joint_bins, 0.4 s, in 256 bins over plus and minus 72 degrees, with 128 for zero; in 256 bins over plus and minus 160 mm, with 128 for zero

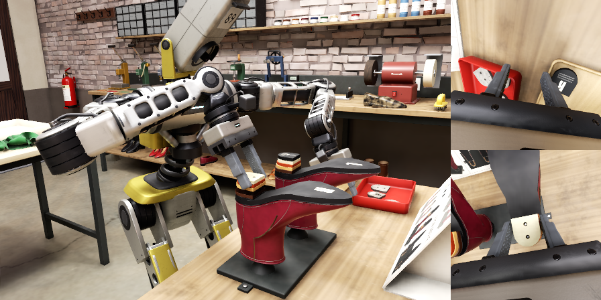R joints 87 40 -69 121 -108 93 59, 447 -101 208, 47 15 -87, 30 -95 0, 48. L joints 84 79 -101 135 53 -73 -10, 376 307 41, 39 11 -91, -88 -26 -40, 53. Torso joints 331. Base. Camera 982 -568 462, -77 58 -26, 61 79 -4

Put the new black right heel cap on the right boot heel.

126 129 127 129 125 126 128 81 126 129 127 131 125 128 131 123 128 128 128 128
